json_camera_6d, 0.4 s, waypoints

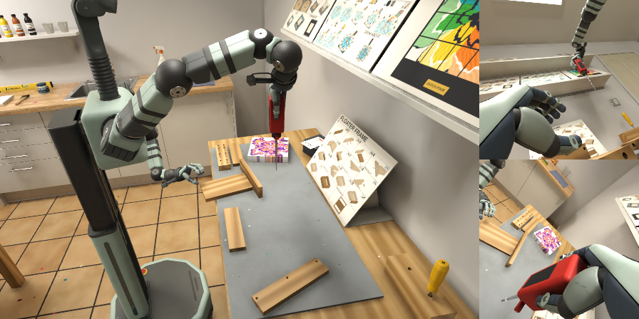R 104 -137 859, 3 85 52, 2 -52 85, 35, tips 13 13 104, 17 61 105, 4 62 105, -11 60 102. L -183 80 1301, 73 47 -50, -25 86 44, 38, tips 13 -14 105, 18 -64 106, 3 -65 105, -11 -65 102. Base. Camera 816, -7 -85 -53
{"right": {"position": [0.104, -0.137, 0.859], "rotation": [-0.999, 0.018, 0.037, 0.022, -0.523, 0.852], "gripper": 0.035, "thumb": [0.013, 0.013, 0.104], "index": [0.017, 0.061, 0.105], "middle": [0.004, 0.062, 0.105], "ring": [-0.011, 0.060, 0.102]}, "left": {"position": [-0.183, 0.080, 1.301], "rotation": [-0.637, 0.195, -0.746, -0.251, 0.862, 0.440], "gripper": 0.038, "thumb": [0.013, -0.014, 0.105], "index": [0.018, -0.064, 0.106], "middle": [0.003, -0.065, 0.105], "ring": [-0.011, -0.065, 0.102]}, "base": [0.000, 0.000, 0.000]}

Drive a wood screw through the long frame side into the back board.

{"right": {"position": [0.104, -0.137, 0.858], "rotation": [-0.999, 0.018, 0.037, 0.022, -0.523, 0.852], "gripper": 0.021, "thumb": [0.020, 0.066, 0.075], "index": [0.017, 0.028, 0.091], "middle": [0.004, 0.045, 0.099], "ring": [-0.009, 0.051, 0.100]}, "left": {"position": [-0.154, 0.042, 1.288], "rotation": [-0.520, -0.011, -0.854, -0.518, 0.799, 0.305], "gripper": 0.038, "thumb": [0.013, -0.014, 0.105], "index": [0.018, -0.064, 0.106], "middle": [0.003, -0.064, 0.105], "ring": [-0.011, -0.065, 0.102]}, "base": [0.000, 0.000, -0.001]}
